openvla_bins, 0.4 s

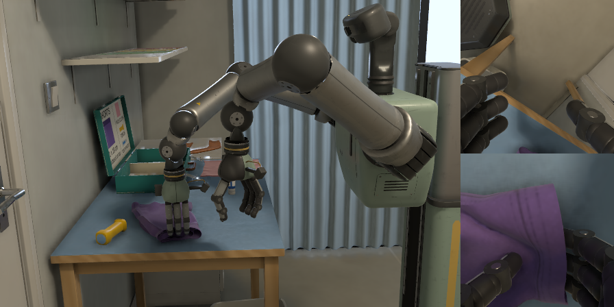R -151 211 1395, 3 97 26, 16 25 -95, 27, tips 0 -23 145, 23 22 147, 0 22 147, -23 22 147. L 15 141 1178, 0 97 24, -82 14 -56, 54, tips 0 37 145, 23 -35 147, 0 -35 147, -23 -35 147. Base. Camera 1352, -3 -97 -24

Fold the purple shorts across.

128 123 127 125 128 127 67 128 126 128 128 130 128 128 130 128 128 130 128 128 128 128 128 128 128 108 128 128 128 128 128 128 128 128 128 128 128 128 128 128 128
